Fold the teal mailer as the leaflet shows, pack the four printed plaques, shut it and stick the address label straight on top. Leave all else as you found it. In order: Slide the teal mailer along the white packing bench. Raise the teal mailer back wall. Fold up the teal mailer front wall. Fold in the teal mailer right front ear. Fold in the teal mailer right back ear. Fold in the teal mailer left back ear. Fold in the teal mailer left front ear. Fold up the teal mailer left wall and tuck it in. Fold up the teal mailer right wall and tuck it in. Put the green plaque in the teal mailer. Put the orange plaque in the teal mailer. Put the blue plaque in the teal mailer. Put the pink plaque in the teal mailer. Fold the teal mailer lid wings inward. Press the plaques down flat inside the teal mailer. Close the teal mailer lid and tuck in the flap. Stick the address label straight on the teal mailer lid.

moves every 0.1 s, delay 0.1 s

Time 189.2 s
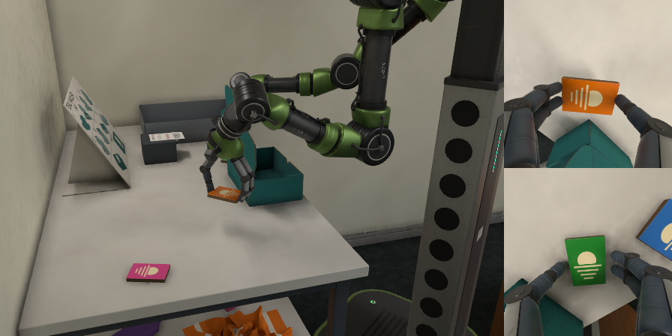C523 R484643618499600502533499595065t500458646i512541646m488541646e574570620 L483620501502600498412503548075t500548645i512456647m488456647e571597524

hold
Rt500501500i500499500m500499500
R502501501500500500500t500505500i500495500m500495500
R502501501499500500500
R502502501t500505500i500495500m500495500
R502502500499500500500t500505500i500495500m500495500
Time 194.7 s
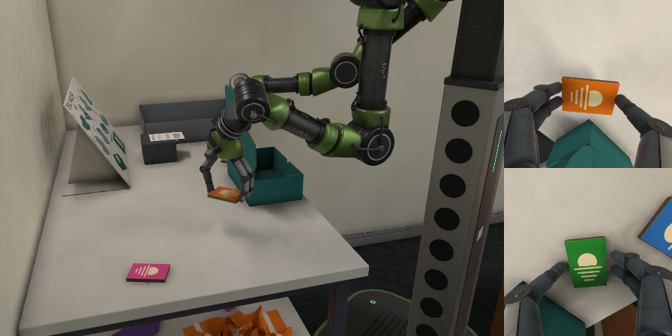C523 R483643618499600501535500594060t500461645i512538646m488539646e574570620 L483620501502600498412503548075t500548645i512456647m488456647e571597524

Rt500505500i500495500m500495500
R501501500500500499500t500505500i500495500m500495500
R502501500t500505500i500495500m500495500
Rt500500501i500500501m500495500
Rt500501500i500499500m500499500
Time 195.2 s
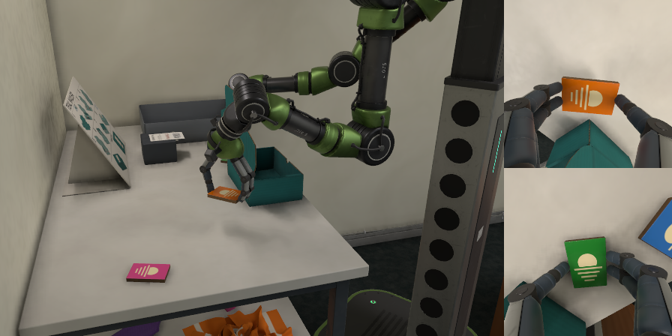C523 R483643618500600501535499594053t500464646i512534647m488534647e573569620 L483620500502600498412503548075t500548645i512456647m488456647e571597524

Rt500505499i500496499m500497499
Rt500510498i500493499m500494499
Rt500512498i500491499m500492499
hold
Rt500512498m500492499
Rt500511498
Rt500510498
Rt500509499i500493499m500493499
R502502500502500499500t500508499m500494499
Rt500507499i500494499m500495499
R502503499503500499500
Rt500506499
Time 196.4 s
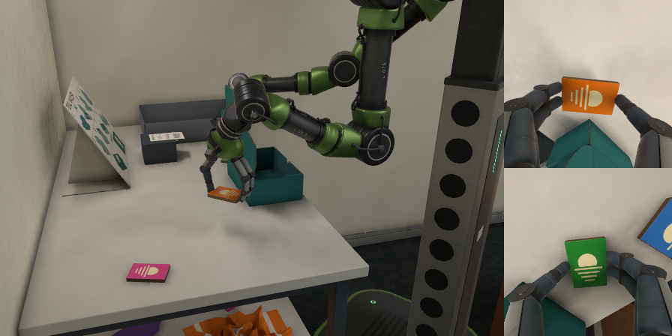C523 R483643618501600502535498594051t500466645i512533647m488534646e572569619 L484620500502600498412503548075t500548645i512456647m488456647e571597524

R502503500502500499500i500494499
hold
Rt500505500
Rm500495500
hold
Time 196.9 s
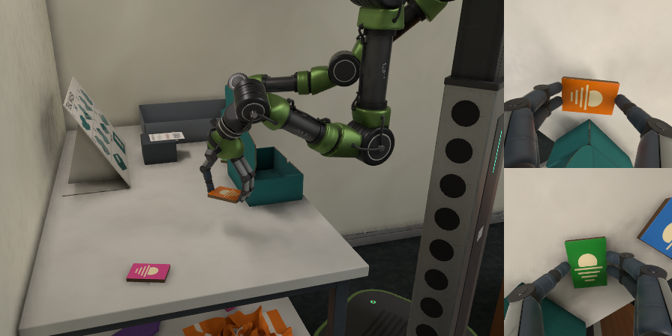C523 R483643618501600503535497594051t500466645i512534647m488534646e572568619 L484620500502600498412503548075t500548645i512456647m488456647e571597524

R503502500
R503501500m500495499
R503498500
R503495500
R502491499
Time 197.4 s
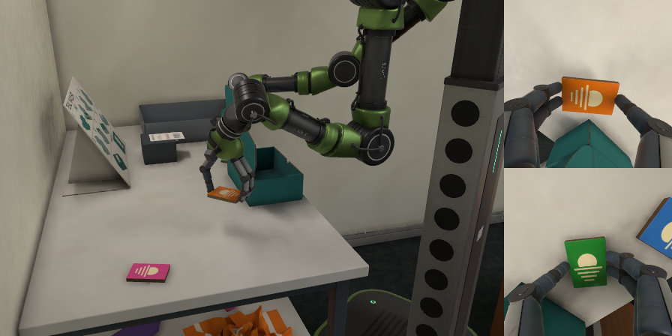C523 R483642618502600504535496594051t500465645i512533646m488533646e573569619 L483620501502600498412503548075t500548645i512456647m488456647e571597524

R501487499
R502485500
R502485500
R501488500
R501492500
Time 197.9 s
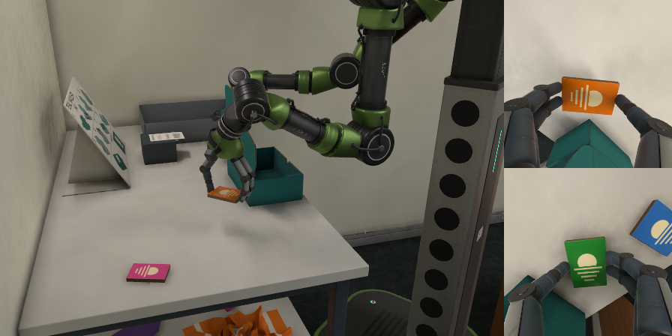C523 R484637618502600504535496594051t500465645i512533646m488533646e574570619 L483620500502600498412503548075t500548645i512456647m488456647e571597524

hold
hold
hold
R503490499500499500500
R506481497500497500500
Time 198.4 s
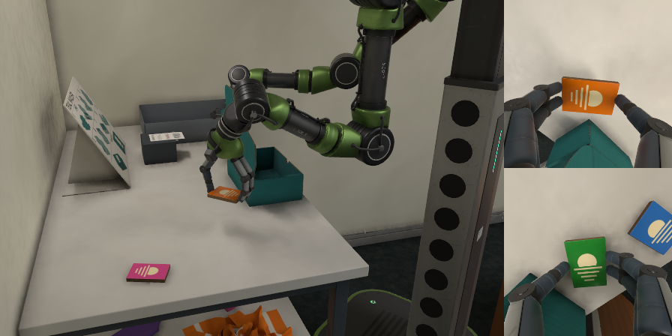C523 R484636618502600504535496594051t500465645i512533646m488533646e574570619 L483620501502600498412503548075t500548645i512456647m488456647e571597524

R514470491500492500500
R524465484500487500500
R535467475500483500500
R541472467499481500500
R540482457499480500500
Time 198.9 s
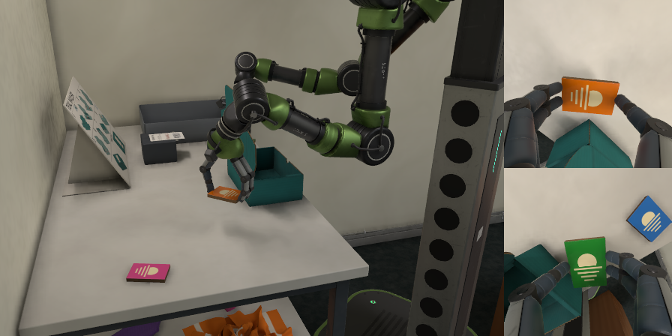C523 R493623610500600504517496598051t500465645i512533646m488533646e582577615 L483620500502600498412503548075t500548645i512456647m488456647e571597524

R536489448499479499500
R530495442499479499500
R526497438499479499500
R524499438499480499500
R523501439499481499500
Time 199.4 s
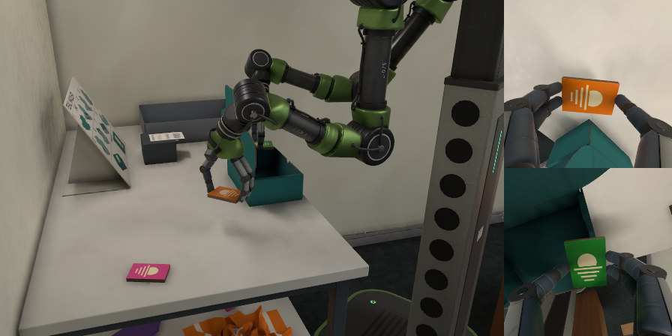C523 R506620586499600503486497599051t500465645i512533646m488533646e588582606 L483620500502600498412503548075t500548645i512456647m488456647e571597524

R521510447499485499500
R516520457499489500500
R510533472499494500500
R505540484
R503541494
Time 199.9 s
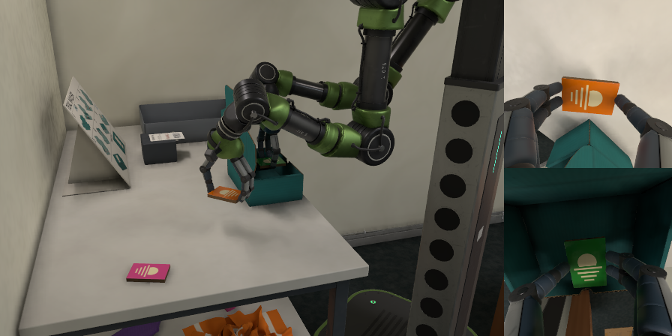C523 R511630568500600502471498596051t500465645i512533646m488533646e591584600 L483620500502600498412503548075t500548645i512456647m488456647e571597524

R502537498
R502528500
R502520500
hold
R501504500
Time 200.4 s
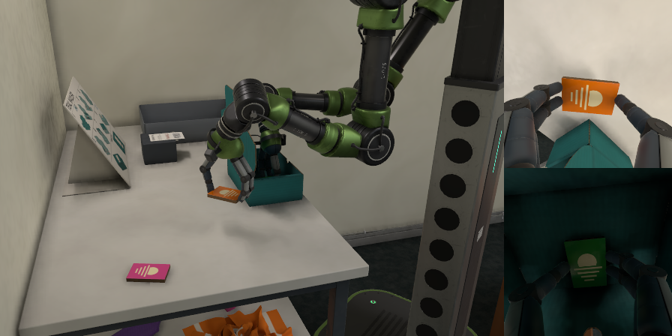C523 R512642568500600502471498596051t500465645i512533646m488533646e592584600 L483620500502600498412503548075t500548645i512456647m488456647e571597524

hold
R501500500
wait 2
Rt500503500i500498500m500498500
Rt500499500i500499500m500499500
Rt500498500i500501500m500501500
Rt500497500i500503500m500503500
Rt500496500i500504500m500504500
Rt500491500i500508500m500508500
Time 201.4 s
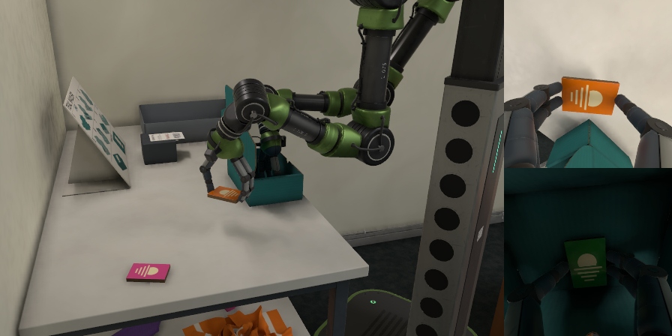C523 R512642568499600502471498596055t500463645i512535647m488535647e592584600 L483620501502600498412503548075t500548645i512456647m488456647e571597524

Rt500481500i500516500m500515500
Rt500476499i500518500m500517500
Rt500478499
Rt500491499
Rt500503501
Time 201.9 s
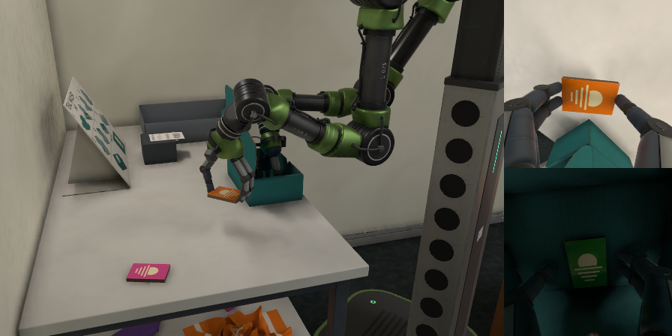C523 R512642568500600502471498596100t500437645i512554647m488554647e592584600 L483620500502600498412503548075t500548645i512456647m488456647e571597524

Rt500507501
Rm500501500
Rt500503500
R501497500
R501494500
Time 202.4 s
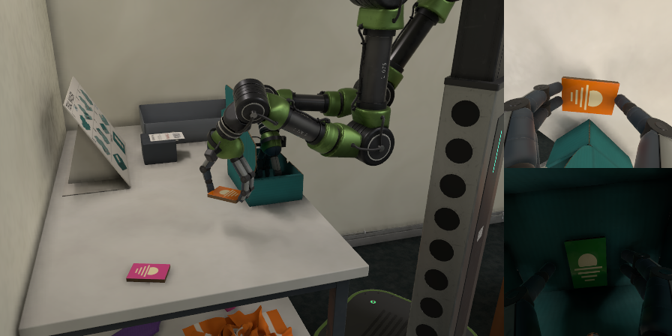C523 R512642568499600502471498596095t500443646i512555647m488555647e592584600 L483620500502600498412503548075t500548645i512456647m488456647e571597524

R501483500
R502468500
R501456503500501500500
R500450508500503500500
R497455522500510500500
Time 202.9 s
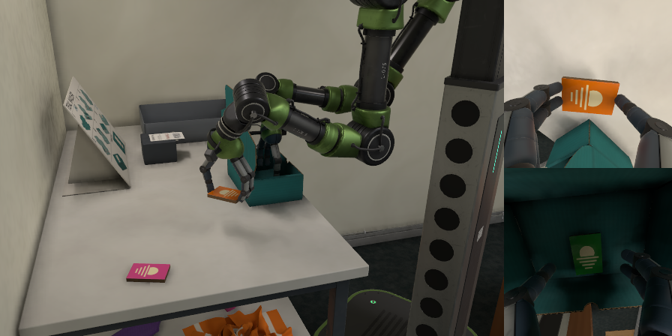C523 R511629569499600502472498596095t500443645i512555647m488555647e592584600 L483620500502600498412503548075t500548645i512456647m488456647e571597524

R493466540500518500500
R488480557500526500500
R484490568500531500500
R482496574500534500500
R481499576500536500500
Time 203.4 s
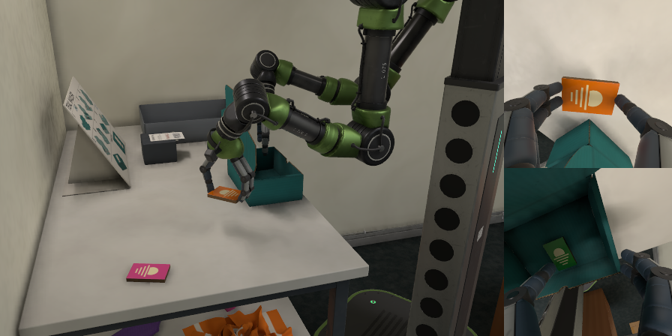C523 R506620592500600502509498600095t500443645i512555647m488555647e592584608 L483620501502600498412503548075t500548645i512456647m488456647e571597524

R481501576500536500500
R480503576500536500500
R479507575501536500500
R477510574501536501500
R476513573501535501500
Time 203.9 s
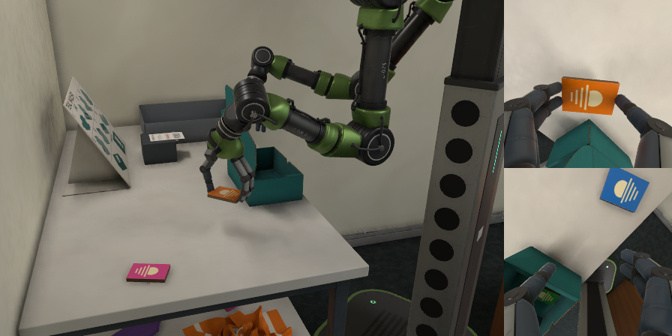C523 R497622625502600501559498581095t500443645i512555647m488555647e589582620 L483620501502600498412503548075t500548645i512456647m488456647e571597524

R476514573501535501500
R477514568501533501500
R481512559501529501500
R486508542501521501500
R493504523
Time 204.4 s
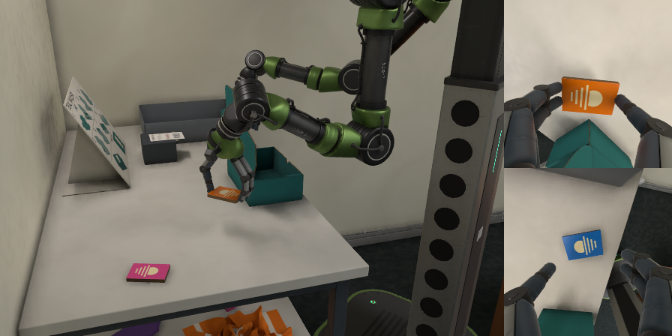C523 R488628652502600500589498546095t500443645i512555647m488555647e583576630 L483620501502600498412503548075t500548645i512456647m488456647e571597524

hold
hold
hold
hold
B500499501
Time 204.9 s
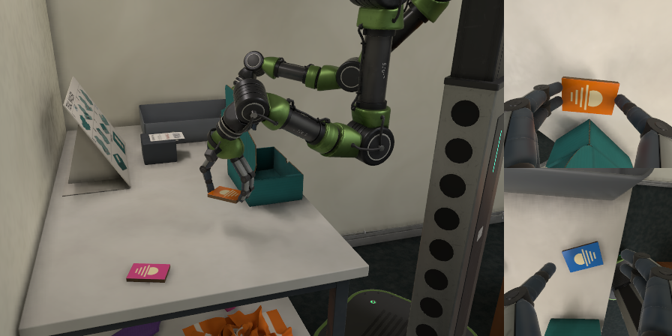C523 R487628654501600501590498543095t500443645i512555647m488555647e583575630 L483620500502600498412503548075t500548645i512456647m488456647e571597524

B497491511
B493476528
B490462543
R506497503 B489455550
B489457548
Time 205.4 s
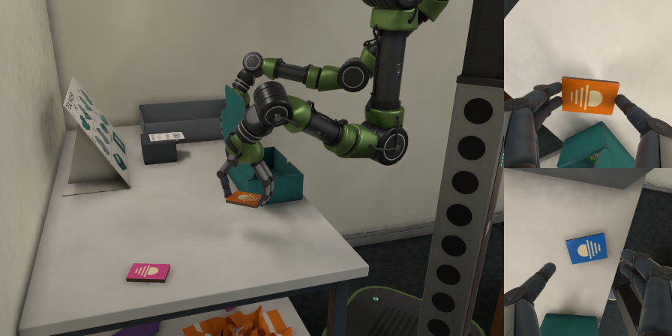C523 R488628647501600501585498553095t500443645i512555647m488555647e586576634 L502620494503600499407503537075t500548645i512456647m488456647e587597528

B491467538
B495483520
hold
hold
hold
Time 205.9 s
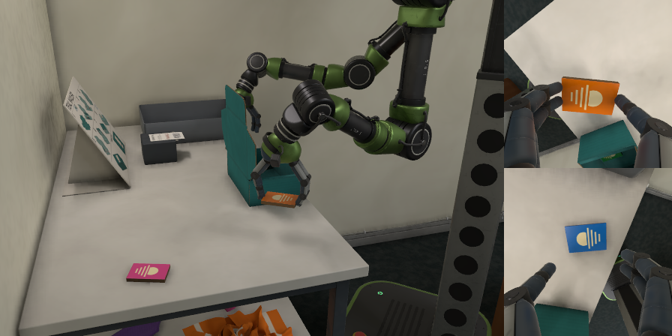C523 R489628643501600501581498559095t500443645i512555647m488555647e587575637 L514620491503600499405503531075t500548645i512456647m488456647e596597531

hold
hold
hold
hold
hold
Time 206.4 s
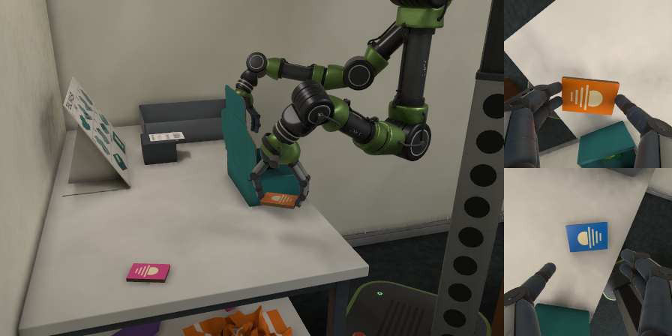C523 R489628643501600501581499559095t500443645i512555647m488555647e588575637 L515620492503600499405503531075t500548645i512456647m488456647e596597531

hold
hold
hold
hold
R500505505 L510498514500508500500
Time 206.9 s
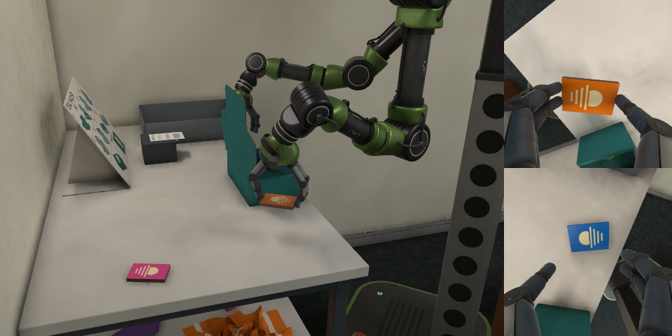C523 R489628643501600501581498559095t500443645i512555647m488555647e588575637 L514620491503600499405503531075t500548645i512456647m488456647e596597531

R497511509501500500500 L517498528500516500500
R496518513505500501500 L524497544500524500500
R495521514509500503500 L526496555500528500500
R497522512512500504500 L521497563501530500500
R498522508513500505500 L513498568501529500500
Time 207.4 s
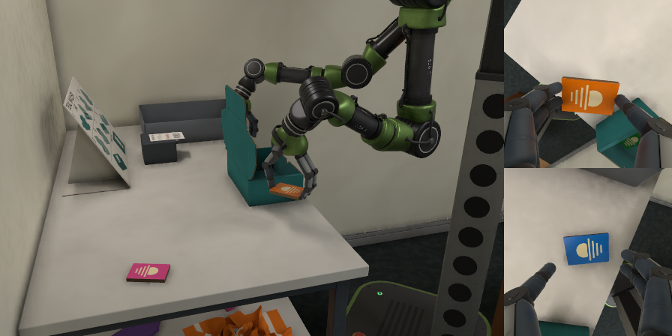C523 R487636648499600509581495558095t500443645i512555647m488555647e587574637 L523619509502600497420503560075t500548645i512456647m488456647e607596536

R500521503514500505500 L503499570501528500500
R501518500514500505500 L495500570501527500500
R501514499 L489500570501525500500
R501508499505500502500 L486500570501524500500
R502507500 L484500570502522500500
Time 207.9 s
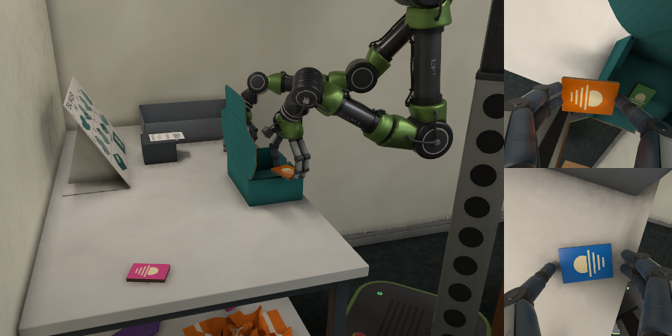C523 R486642649493597525581491557094t500444645i512555647m488555647e590577634 L521619539501600496449504586075t500548645i512456647m488456647e609596530

L482502568502520500500
L481507562502516500500
L483514554502512501500
L486526541502507501500
Rt500498501 L490536527
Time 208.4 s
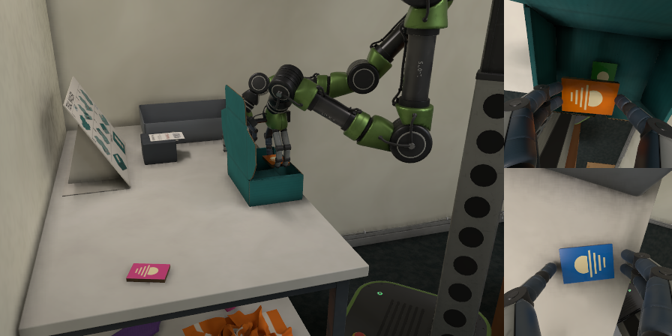C523 R486642649492597525581492558094t500445645i512555647m488555647e590578634 L514624564501600497470503595075t500548645i512456647m488456647e597597528

L494541515
L497539506501501500500
Rt500497500 L499530502
L500521500
L500512500
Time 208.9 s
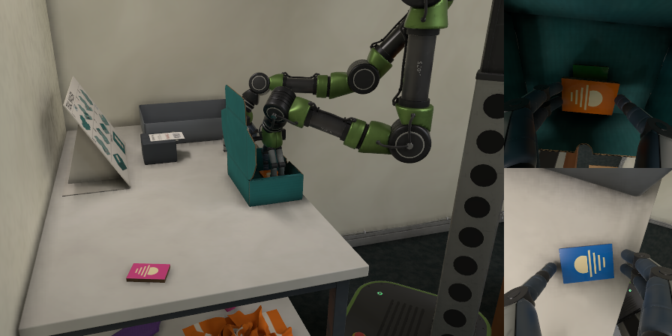C523 R486642649491597524581493558094t500444646i512555647m488555647e591578634 L512638568501600498472502596075t500548645i512456647m488456647e599597528

hold
Rt500497500
hold
hold
Rt500497500
hold
Rt500496500
Rt500496499 L499500501
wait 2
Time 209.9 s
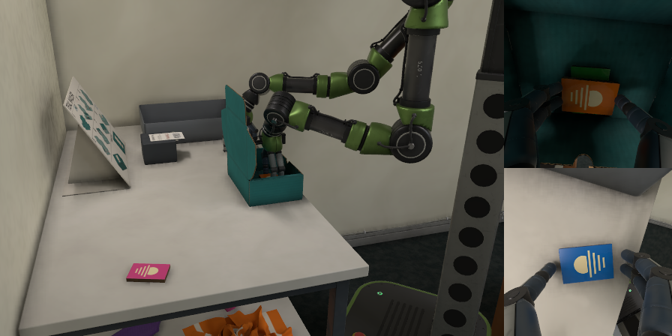C523 R486642649492597525581492558095t500443645i512555647m488555647e591578634 L512640568500600499472502596075t500548645i512456647m488456647e599597528

L500500500
hold
Rt500497500
R502503500 Lt500494501i500505500m500506500
R502500501499500498500 Lt500499500i500500501m500500501
R501498501496500498500t500497501 L501497500t500501500i500498500m500498500
R501497501492500497500 L501492500t500503500i500497500m500497500
R501497502489500496500 L502479499t500504500i500497500m500497500
